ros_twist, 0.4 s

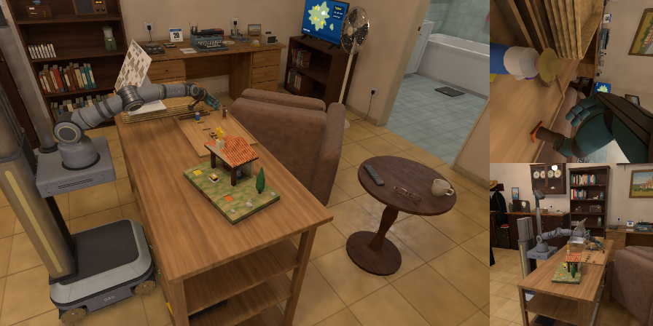R 749 136 70, 67 -29 -68, 39 92 0, 32, tips 13 17 105, 18 62 105, 3 62 105. Base. Camera 187 -1235 752, 39 72 -58, 89 -45 4

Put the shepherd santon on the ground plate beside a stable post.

twist: {linear: {x: 0.045, y: -0.019, z: -0.047}, angular: {x: 0.00, y: 0.00, z: 0.00}}
gripper: {position: 0.033}
thumb: {thumb_x: 0.000, thumb_y: 0.000, thumb_z: 0.000}
index: {index_x: 0.000, index_y: 0.000, index_z: 0.000}
middle: {middle_x: 0.000, middle_y: 0.000, middle_z: 0.000}
cmd_vel: {linear: {x: 0.000, y: 0.000}, angular: {z: 0.000}}
